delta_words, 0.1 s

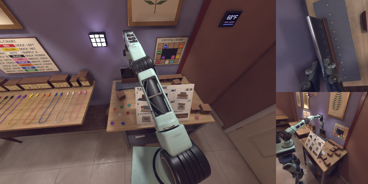R -69 478 753, -2 97 23, 13 23 -96, 8. Base. Camera 711, 0 74 67, 100 0 0

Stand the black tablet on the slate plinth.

R right 1 down 2 away 2 tipaway 0 close 6
